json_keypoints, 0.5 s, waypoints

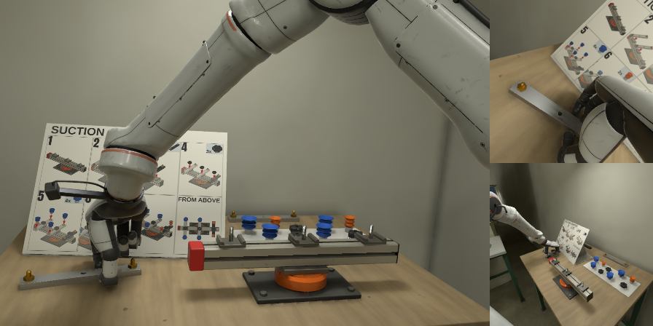R 740 225 -3, 0 0 -100, 98 -19 0, 23, tips 23 35 154, 24 97 155, 9 62 106, -14 57 94, -30 56 85. Base. Camera -34 497 363, 78 -60 -16, -60 -80 6
{"arm": {"points": [740.6, 225.1, 117.3, 719.2, 228.9, -2.7, 761.2, 220.7, -2.8], "thumb": [23.3, 35.3, 154.2], "index": [23.9, 97.1, 155.2], "middle": [8.7, 61.7, 105.6], "ring": [-13.8, 57.1, 94.1], "little": [-30.0, 55.6, 84.6]}, "base": [0.0, 0.0, 0.000]}

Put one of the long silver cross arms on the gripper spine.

{"arm": {"points": [740.4, 225.5, 115.1, 722.6, 228.3, -4.8, 756.8, 221.7, -5.0], "thumb": [24.3, 41.3, 154.2], "index": [23.8, 92.7, 156.8], "middle": [8.7, 61.7, 105.7], "ring": [-13.9, 57.1, 94.2], "little": [-30.0, 55.5, 83.9]}, "base": [0.1, 0.2, 0.000]}
